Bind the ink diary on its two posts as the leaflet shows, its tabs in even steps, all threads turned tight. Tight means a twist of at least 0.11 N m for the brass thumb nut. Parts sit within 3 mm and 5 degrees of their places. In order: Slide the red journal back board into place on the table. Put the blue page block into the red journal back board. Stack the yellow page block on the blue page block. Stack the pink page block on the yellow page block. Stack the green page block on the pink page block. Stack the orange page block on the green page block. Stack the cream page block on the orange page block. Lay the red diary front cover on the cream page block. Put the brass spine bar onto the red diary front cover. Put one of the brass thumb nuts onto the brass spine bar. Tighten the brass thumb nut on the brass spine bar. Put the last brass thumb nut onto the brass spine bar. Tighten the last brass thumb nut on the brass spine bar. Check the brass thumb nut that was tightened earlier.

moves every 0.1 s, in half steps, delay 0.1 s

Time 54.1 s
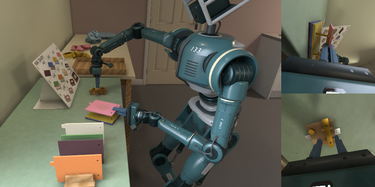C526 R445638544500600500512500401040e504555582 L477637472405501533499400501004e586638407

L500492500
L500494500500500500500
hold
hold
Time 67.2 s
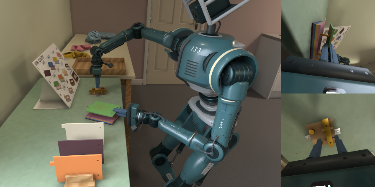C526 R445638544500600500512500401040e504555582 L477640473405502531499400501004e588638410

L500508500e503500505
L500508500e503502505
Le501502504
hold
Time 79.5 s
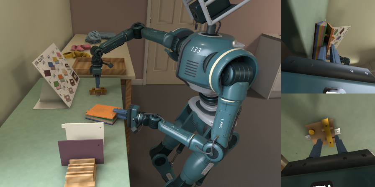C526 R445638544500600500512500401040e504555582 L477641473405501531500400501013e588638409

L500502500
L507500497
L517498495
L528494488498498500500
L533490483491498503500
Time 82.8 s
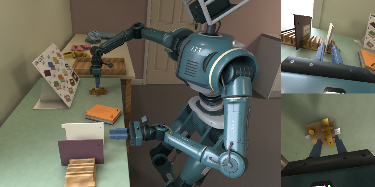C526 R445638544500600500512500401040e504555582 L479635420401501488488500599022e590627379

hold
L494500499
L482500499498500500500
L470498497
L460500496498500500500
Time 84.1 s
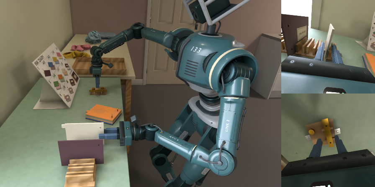C526 R445638544500600500512500401040e504555582 L468634419401500488488501599015e582628381

hold
hold
hold
Le493496493
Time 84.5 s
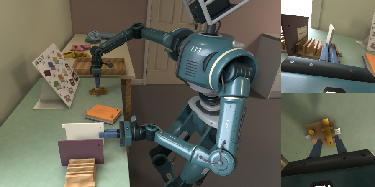C526 R445638544500600500512500401040e504555582 L468634419401500488488501599004e582628381

L500500502e483486481
Le476478474
Le472474471
Le470474471
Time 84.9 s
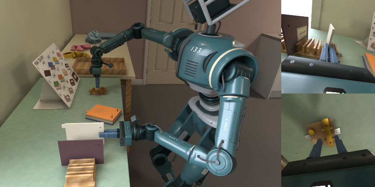C526 R445638544500600500512500401040e504555582 L468634419401500488488501599004e578624376

L500496500e475476476
L502484500e487482482
L506462501
L510436502
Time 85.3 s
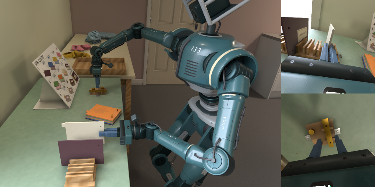C526 R445638544500600500512500401040e504555582 L469631419401501488488501599004e574620372

L512418502
L512408500500502500500
L514410502504502501500
L517422509512504502500
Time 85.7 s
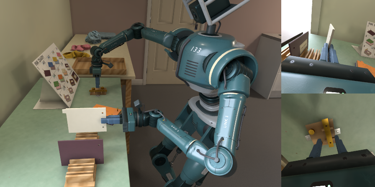C526 R445638544500600500512500401040e504555582 L471614419401501488488501599004e573616369

L515442519520506503500
L511466532528506504500
L506488541534508503500
L503504545536510504500
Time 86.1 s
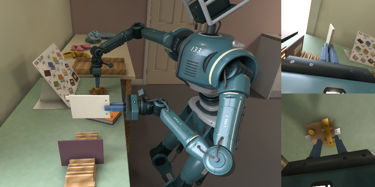C526 R445638544500600500512500401040e504555582 L474604425400501493493480598004e572617370

L503514545536510502500
L503522543536510502500
L501524543536510502500
L501526543536510500500
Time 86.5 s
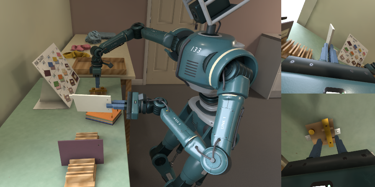C526 R445638544500600500512500401040e504555582 L475607434400500500500458591004e573621374

L503526543535510499500
L503526543535510499500e508520528
L504524541535510497500
L502524541535510495500
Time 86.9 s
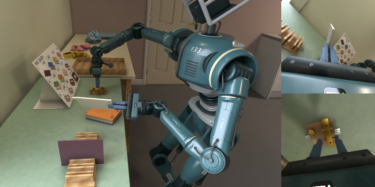C526 R445638544500600500512500401040e504555582 L475613443400500508506435576004e575626381

L502526541535510495500
L503524543537510498500
L503524543535510495500
L503526543535510493500
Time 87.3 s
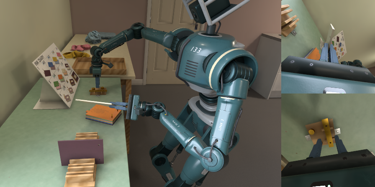C526 R445638544500600500512500401040e504555582 L476619454401500516508415552004e579632390

L503526543535510493500
L501524543535510493500
L502524541533510493500
L504526541533510493500
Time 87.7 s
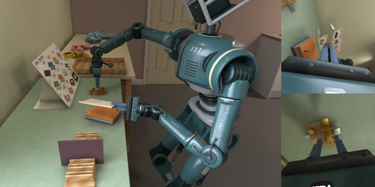C526 R445638544500600500512500401040e504555582 L476624462403500522507405530004e581634396

L504526541534510491500
L502526539532508491500
L501526533525506494500
L502528523517506497500
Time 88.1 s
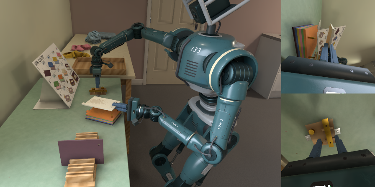C526 R445638544500600500512500401040e504555582 L477631471404500529501400504004e585638407

L502526511511504498500
L499520504
L500512500
hold
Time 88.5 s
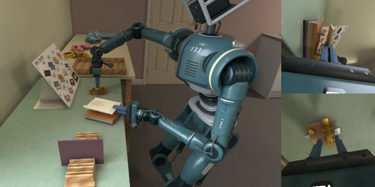C526 R445638544500600500512500401040e504555582 L477635473405500531500400500004e588638410

hold
L500500500
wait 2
L500500500
L500504500498500500500
L502508500498500498500
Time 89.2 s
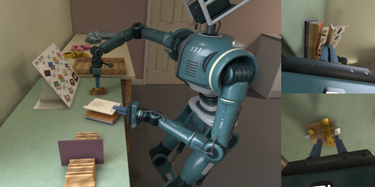C526 R445638544500600500512500401040e504555582 L477636473405500531500400500004e588638410

L502510498
L500510498
L500510500
L500510500e498498498
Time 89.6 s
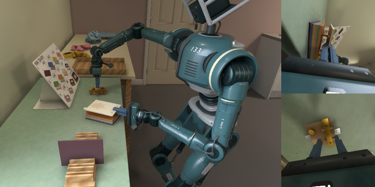C526 R445638544500600500512500401040e504555582 L477638472405501531499400501004e589639410

L500510500e493498493
L500506500e493498493
L500504500
hold
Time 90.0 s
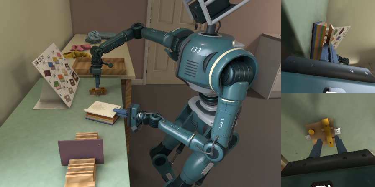C526 R445638544500600500512500401040e504555582 L477640472405501531499400501004e588638409

hold
L500500500500500500510
L500500500500500500509
hold
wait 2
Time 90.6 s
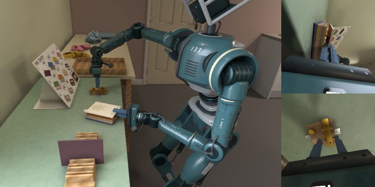C526 R445638544500600500512500401040e504555582 L477640472405501531499400501013e588638409

L500500500
hold
L500498500
L500496500
L511494496
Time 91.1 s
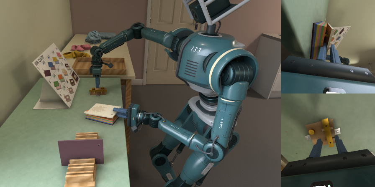C526 R445638544500600500512500401040e504555582 L477639472405501531499400501013e588638409

L524494492
L528496490
L528498492
L517494497
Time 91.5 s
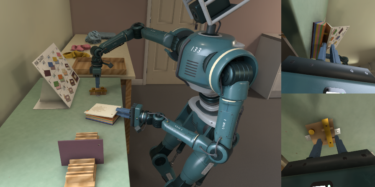C526 R445638544500600500512500401040e504555582 L483638471405501531499400501013e592638406

L502490500
L493492503
L491496505
L491498503
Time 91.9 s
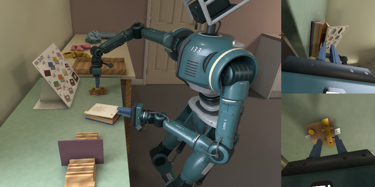C526 R445638544500600500512500401040e504555582 L483637471405501531499400501013e592638406

L492500501
L500500498
L509498495498498500509
L521496483491498503500
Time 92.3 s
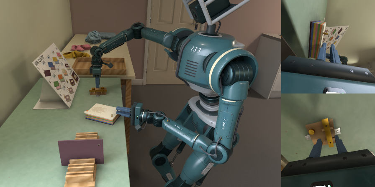C526 R445638544500600500512500401040e504555582 L482637471405502530499400501015e591638406

L527494470485496506500
L524492453477494506500
L517490444470492507500
L510492437468490509500
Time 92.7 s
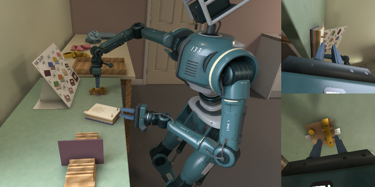C526 R445638544500600500512500401040e504555582 L487635463404502527502401515022e595636401

L504496436466490509500
L498498435466490509500
L497500433466490509500
L497500433467490507500
